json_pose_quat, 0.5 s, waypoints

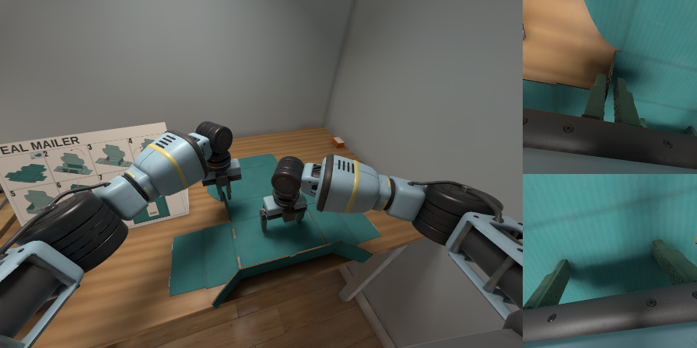R 516 -121 815, 2 0 -100, 15 -99 0, 105. L 610 47 867, -7 -1 -100, 13 -99 0, 12. Base. Head -8 42. Camera 192 -12 1326, 74 -10 -67, -14 -99 0
{"right": {"position": [0.516, -0.121, 0.815], "rotation": [0.000, -0.997, -0.074, -0.008], "gripper": 0.105}, "left": {"position": [0.610, 0.047, 0.867], "rotation": [0.002, 0.997, 0.065, -0.036], "gripper": 0.012}, "base": [0.000, 0.000, 0.000], "head": [-0.138, 0.733]}

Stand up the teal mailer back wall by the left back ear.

{"right": {"position": [0.512, -0.120, 0.801], "rotation": [-0.003, -0.997, -0.077, -0.003]}, "left": {"position": [0.611, 0.047, 0.867], "gripper": 0.005}, "head": [-0.140, 0.733]}
